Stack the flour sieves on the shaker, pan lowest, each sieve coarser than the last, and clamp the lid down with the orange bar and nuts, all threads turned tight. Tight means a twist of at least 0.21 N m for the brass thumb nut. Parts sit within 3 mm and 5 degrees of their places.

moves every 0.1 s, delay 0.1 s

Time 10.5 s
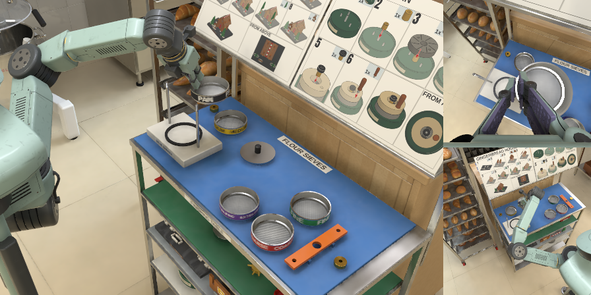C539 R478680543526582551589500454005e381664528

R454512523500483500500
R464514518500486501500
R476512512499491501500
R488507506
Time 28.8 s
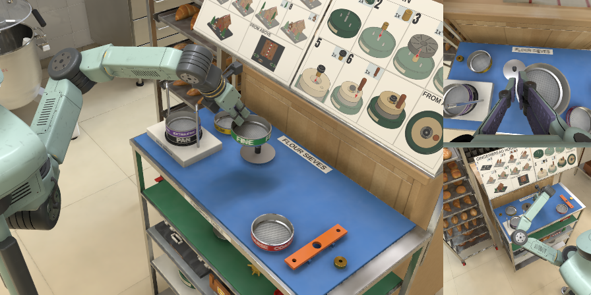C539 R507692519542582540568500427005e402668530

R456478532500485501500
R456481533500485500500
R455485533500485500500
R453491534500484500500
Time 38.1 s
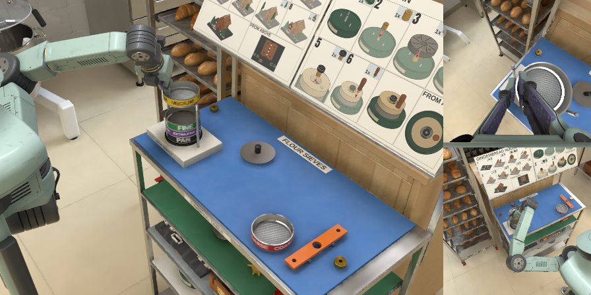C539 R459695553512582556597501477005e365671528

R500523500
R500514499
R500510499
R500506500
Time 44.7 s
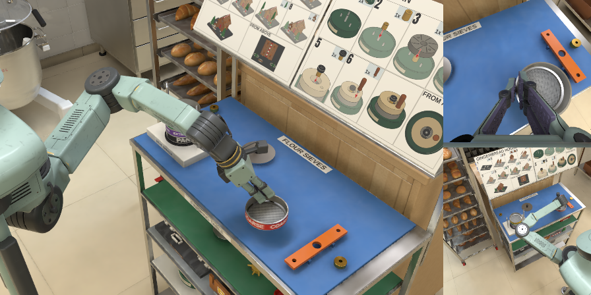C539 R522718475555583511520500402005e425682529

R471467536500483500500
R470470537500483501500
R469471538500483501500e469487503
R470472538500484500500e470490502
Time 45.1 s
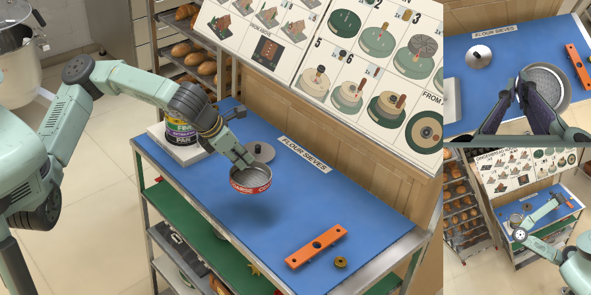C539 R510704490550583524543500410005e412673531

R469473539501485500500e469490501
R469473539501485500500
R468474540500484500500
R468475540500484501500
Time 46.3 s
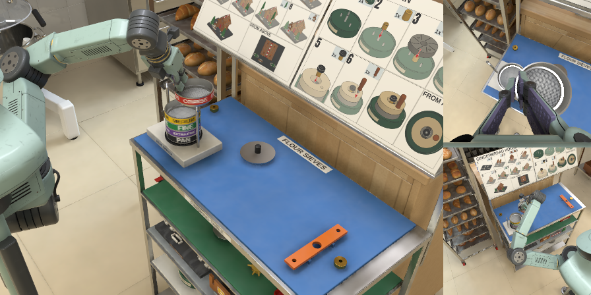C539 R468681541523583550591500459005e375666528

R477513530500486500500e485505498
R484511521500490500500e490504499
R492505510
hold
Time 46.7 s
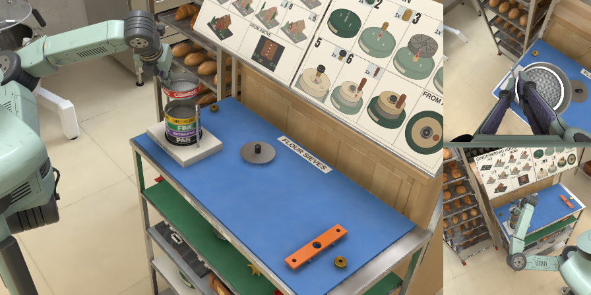C539 R459686553513583554597500476005e368668527

R500500500500500500500
hold
R500501500
R500509500500500501500
R500518500
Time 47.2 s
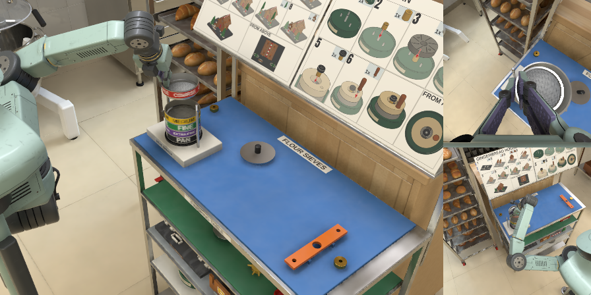C539 R459686553513583554597500477005e367669527

R501527501501500501500
R501531501
R500524500
R500516499
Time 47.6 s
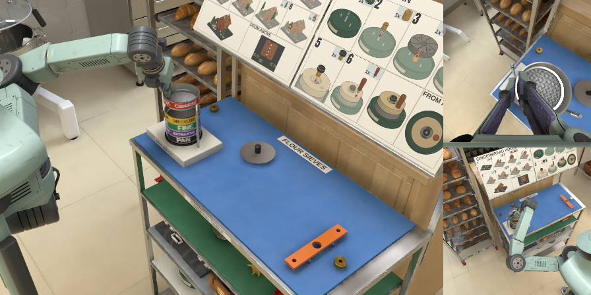C539 R459696553511583555597502477005e366672528

R500510500
R500508500
R500505500
hold
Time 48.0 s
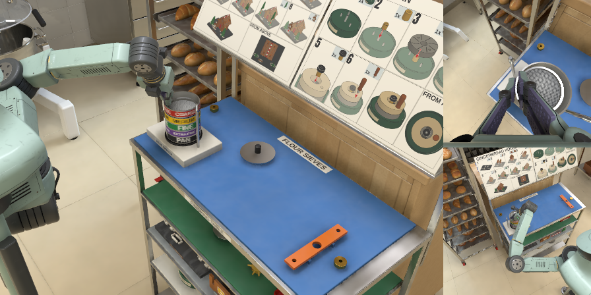C539 R459702553511583555597502477005e365675529

hold
R500500500500500500522
hold
hold
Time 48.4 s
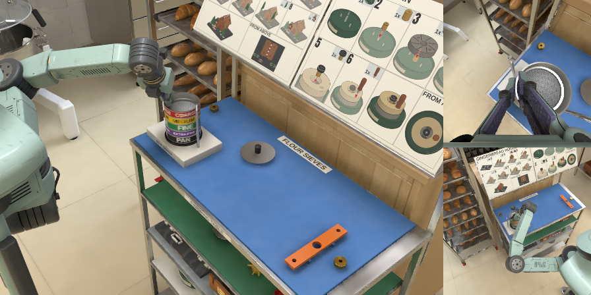C539 R459702553511583555597502477005e365675529

hold
hold
hold
R500495498
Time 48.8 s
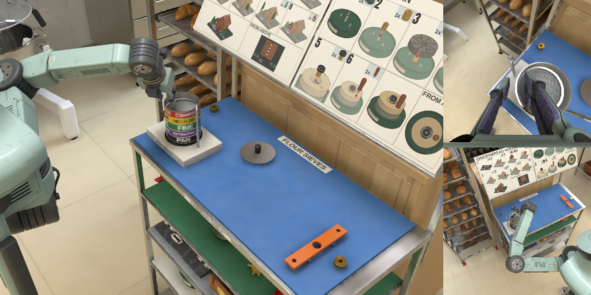C539 R459702553511583555597502477028e365675529

R500484496
R510475493500504500514
R527472492500510500500
R543479492500515500500
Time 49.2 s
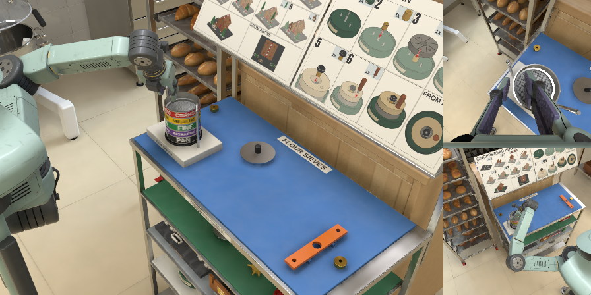C539 R460696552513583555597502475028e367672529

R552489492501516499500
R555500489501516499500e538504508
R555510486501516499500
R553520483500516499500
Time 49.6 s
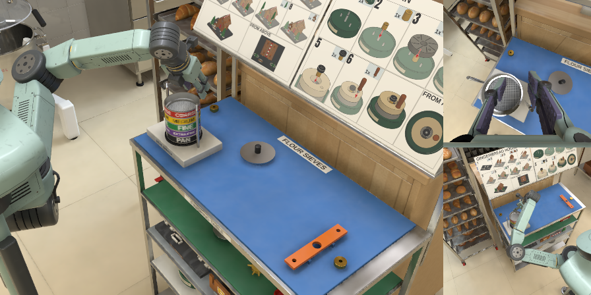C539 R483692547526583550588502452042e381670531

R548525481501516499500
R545531480500516498500
R542535480500516498500
R539538481500516499500
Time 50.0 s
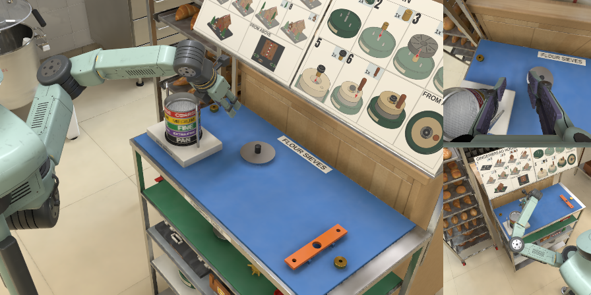C539 R501701541536582544576501435042e395675534

R537539483500516499500
R531535486500514499500
R522527490500511499500
R514517493500507499500
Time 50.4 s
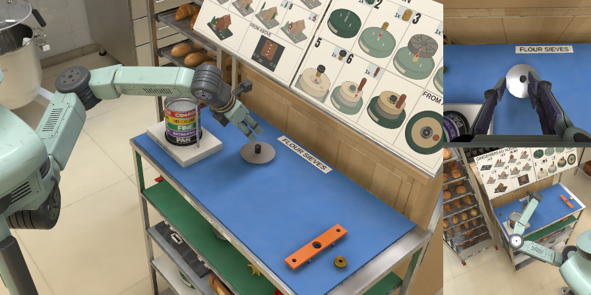C539 R518717533546582534559501419042e404684535

R506508497
hold
hold
R501507501
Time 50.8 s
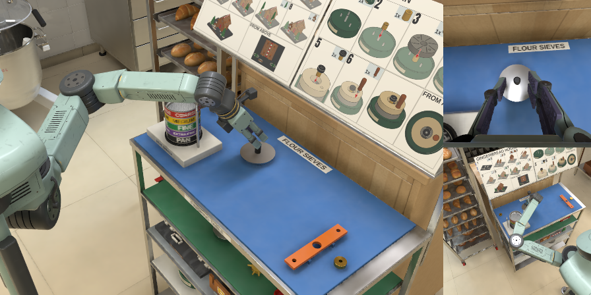C539 R521720532548582532555501417042e406687536

R502513502
R503518503
R504519503
R504517502
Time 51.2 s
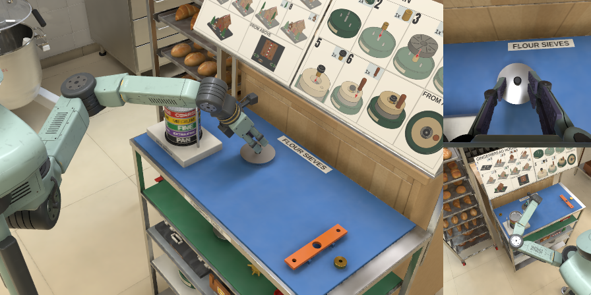C539 R522726533548582532555501417042e406690536

R503514502
R502507501
hold
hold
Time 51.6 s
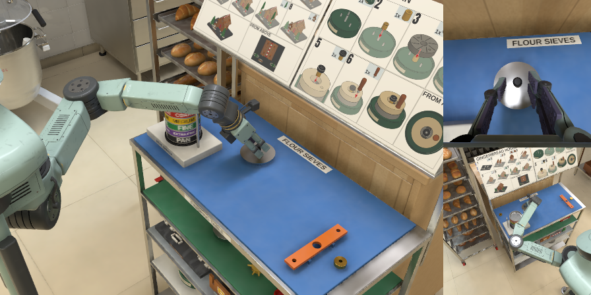C539 R523731534548582532555501417042e407693536

R499500500500501500460
R499501500500501500460
R500500500500500500460
R500500500500500500461
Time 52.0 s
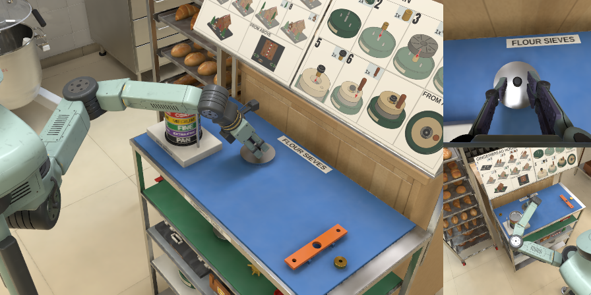C539 R523731534548582532555501416035e406693536

hold
R500500500
hold
hold
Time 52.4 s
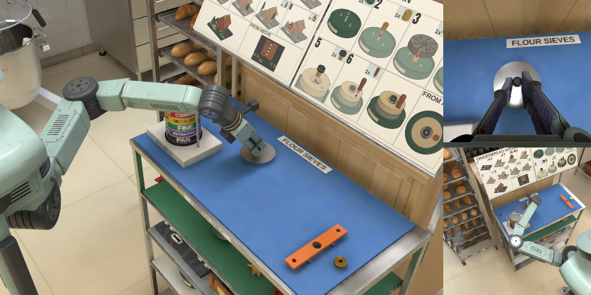C539 R523731534548582532555501416017e406693536

hold
hold
R499491500
R497480501
R489468502
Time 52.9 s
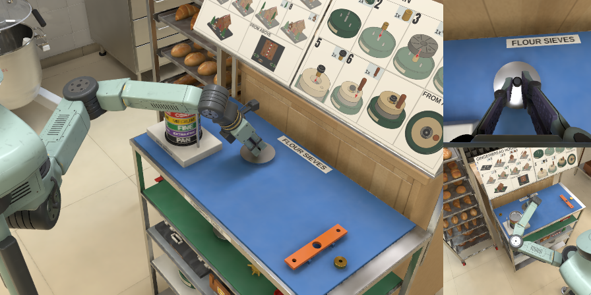C539 R523730534548582532555501416017e406692536

R481461504
R476458507500499500500
R474458510
R474459514e479489499
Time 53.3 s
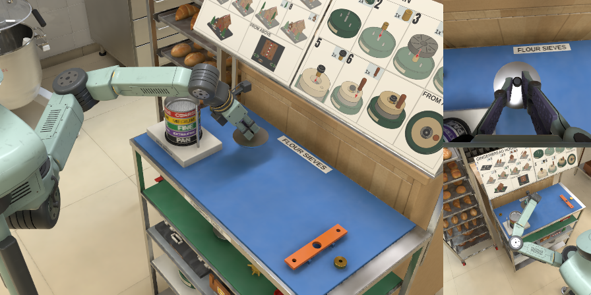C539 R516714535548582532555500417017e400685536

R474459517e480489498
R473462519
R472462520
R468465521
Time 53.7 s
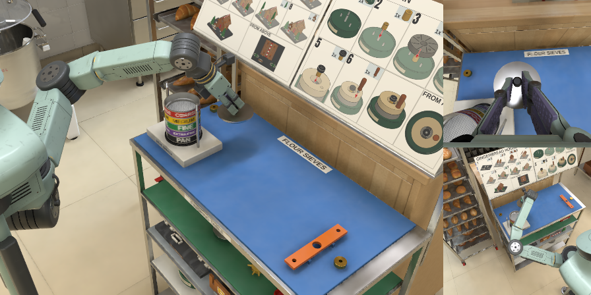C539 R504698542548582532555500417017e392680535

R465469520
R459476515
R455483511
R453492504
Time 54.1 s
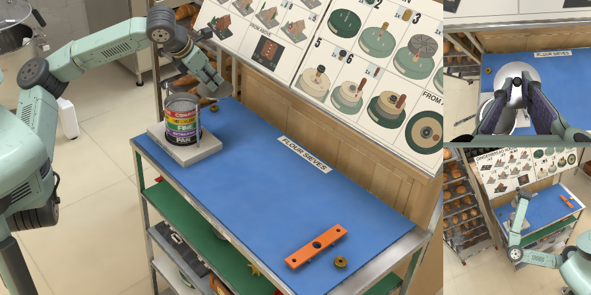C539 R492686549548582532555500417017e380677533

R456500499
R465504496
R476505496
R488503497
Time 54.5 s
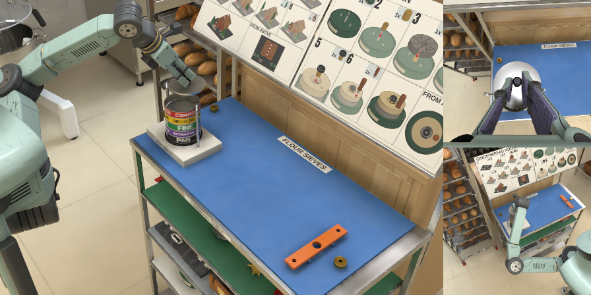C539 R471683549548581532555500417017e365680530

hold
hold
hold
hold
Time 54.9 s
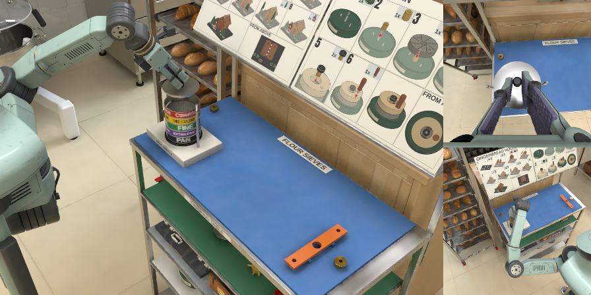C539 R468684549548582532555501417017e362681530

R500507500
R500515500501500500500
R500521500e496514502
R500521500e497517503
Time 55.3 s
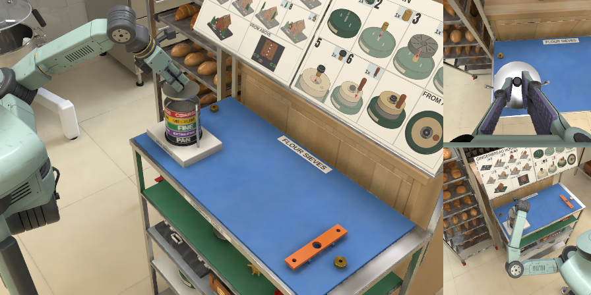C539 R468687549548582533556501417017e361682530

R500517500e498513502
R500511500e497506500
R499508500
R499507500
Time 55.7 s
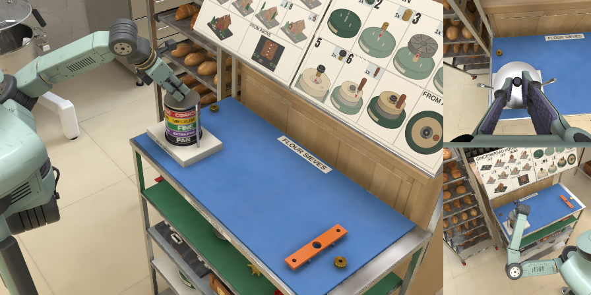C539 R469694549548582533555501417017e360688530

R500504500
hold
hold
R500500500500500500519
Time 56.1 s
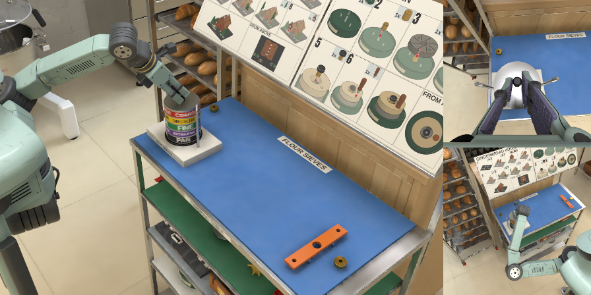C539 R468696549548581533555501417017e359689530

hold
hold
hold
hold
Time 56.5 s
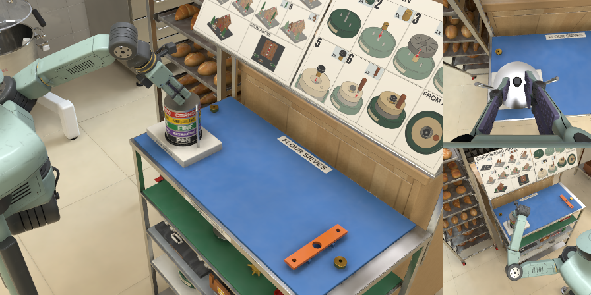C539 R468696549548581533555501417033e359689530

hold
R499495499
R497486497
R501478488499500502514
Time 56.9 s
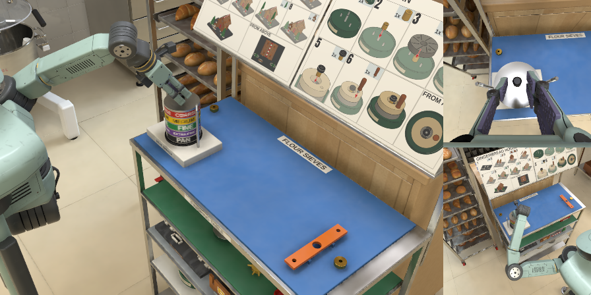C539 R468696549548582533555501417036e359688530

R510476474497500504500
R520482462496499506500
R526492457496499506500
R530501456496499506500
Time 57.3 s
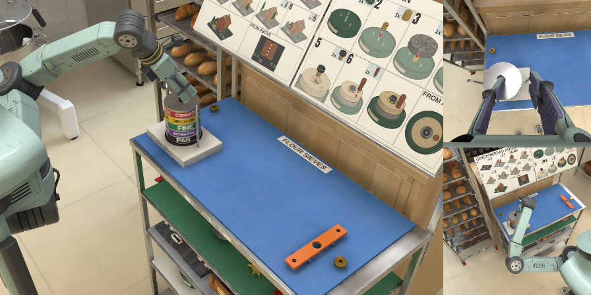C539 R474686537542586530556501417050e367678530

R532506458496499506500
R533510459496500506500e545484500
R533512459496500505500
R534514459496499505500
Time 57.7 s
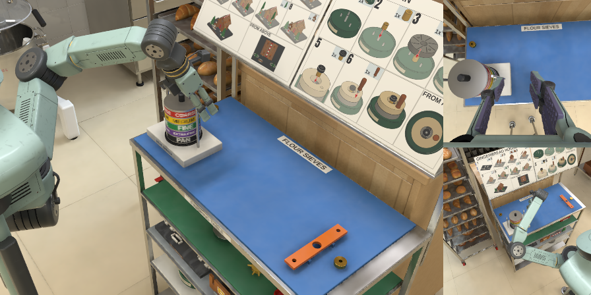C539 R485689521535590526557502418050e384668530

R535514461496499505500
R535515461496500505500
R534516462496500504500e549500491
R534516461496499504500e555512492
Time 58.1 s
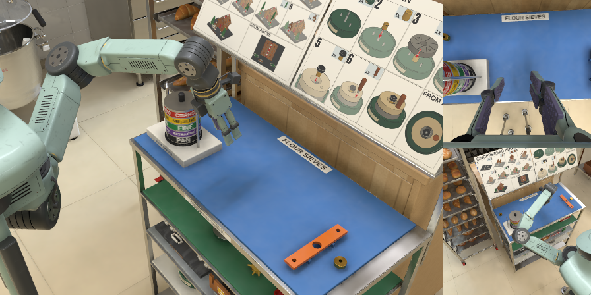C539 R500695504527594521558501418050e404663527

R535517461496499504500e555514489
R535517461496500505500e550508483
R534517462497500505500e547504479
R534517461496499504500
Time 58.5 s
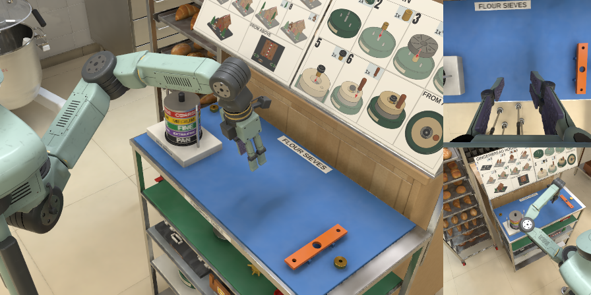C539 R517703486519597515559501419050e427667522

R534517462496499504500
R535518462496500504500
R535518463496500504500
R535519462496499505500
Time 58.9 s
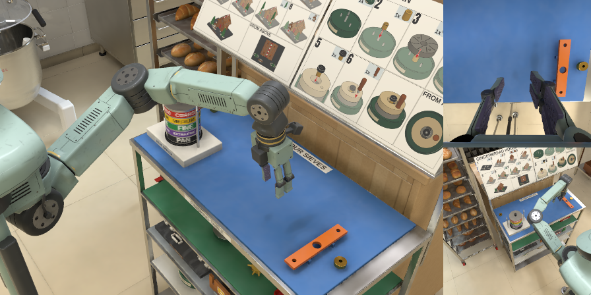C539 R532710470512599510559501420050e447669511

R533518463496499505500
R533518464496499504500
R533519465496500504500
R529517470496500503500
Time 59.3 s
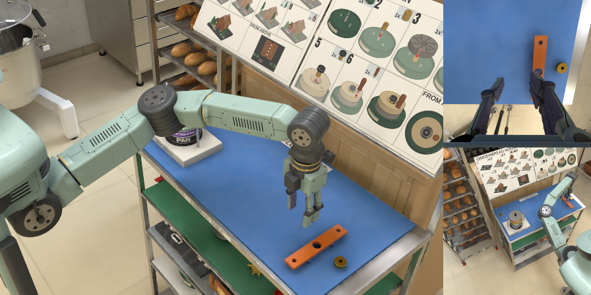C539 R546718454504600504561501421050e464674495

R522513477497500502500
R513508487498499501500
R505503495
hold
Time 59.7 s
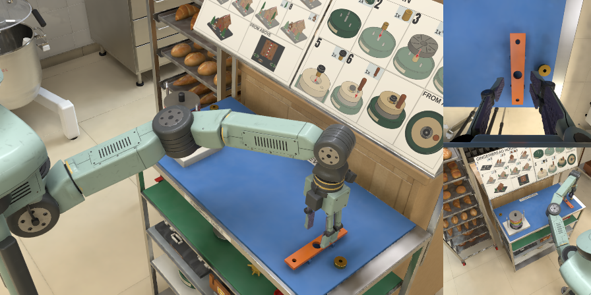C539 R554723446499600500561501421050e473679481

hold
hold
hold
R501506500
R500513499
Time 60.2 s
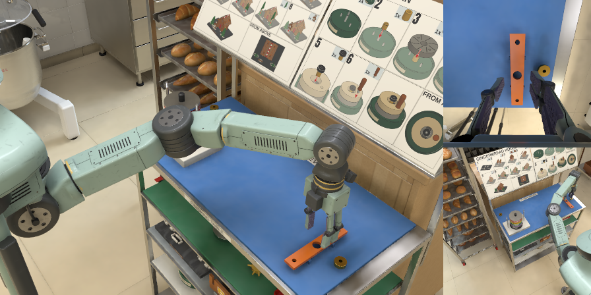C539 R554723446500600500561500421050e473679481

R500518499
R500519500
R500518500
R500514501
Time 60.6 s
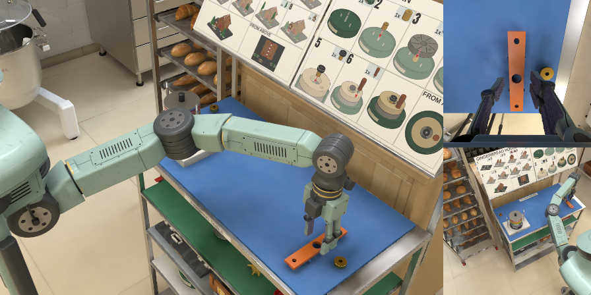C539 R554729445500600500561500421050e473682483

R500507501
R500502500
hold
R500500500500500500460
R500500500500500500460
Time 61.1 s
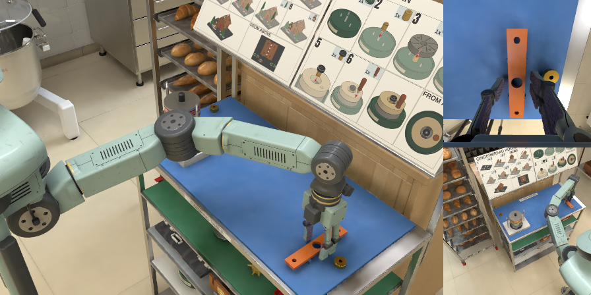C539 R554733446500600500561500421050e473684484

R500500500500500500460
R500500500500500500460
R500500500500500500461
hold
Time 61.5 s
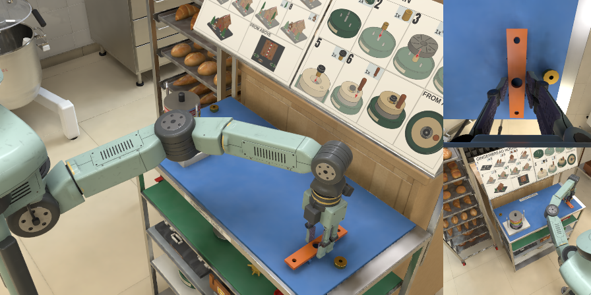C539 R554733446500600500561500421035e473684484

hold
hold
hold
hold
R498490502500499500500
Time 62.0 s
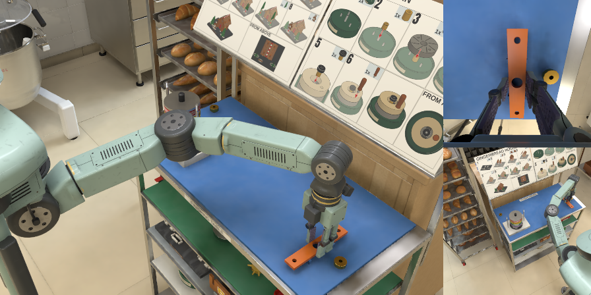C539 R554733446500600500561500421031e473684484

R496479505500497500500
R489470515500492500500
R481468524500486500500
R475468532500483500500
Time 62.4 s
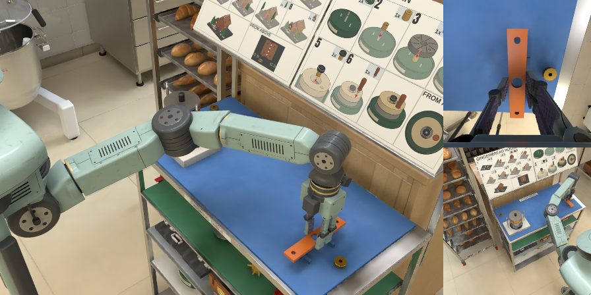C539 R553727447500600500564500423031e471680486

R472470535500482501500
R470472538499482501500
R470474540499482501500
R470475541500483501500
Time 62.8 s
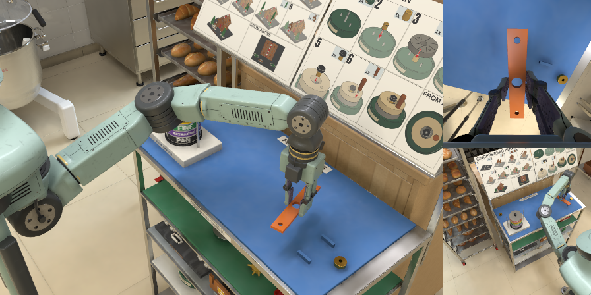C539 R541713462501600500582500443031e460672499

R469476541500483501500
R468478541500484501500
R469479541500484501500
R469479542500484501500
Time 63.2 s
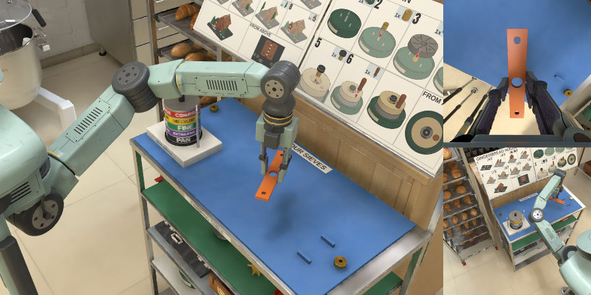C539 R527703479500600500594500465031e446666510

R469479542500484501500
R469481541500484500500
R468482542500484500500
R468482542500484501500
